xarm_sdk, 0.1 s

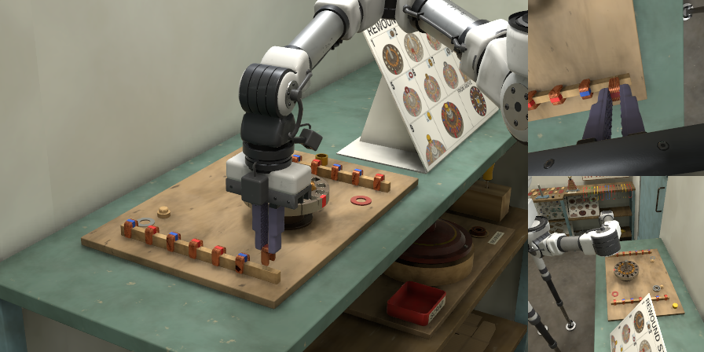R 560 187 77, 1 0 -100, -100 0 -1, 11. Base. Camera -21 1125 656, 49 -78 -40, -85 -53 0
arm.set_servo_cartesian([559.9, 186.6, 76.5, -179.7, -0.2, -90.2])
arm.set_gripper_position(86)
base.move(0.0, 0.0, 0.0)

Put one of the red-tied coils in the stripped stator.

arm.set_servo_cartesian([563.6, 161.6, 98.5, -179.7, -0.3, -90.2])
arm.set_gripper_position(0)
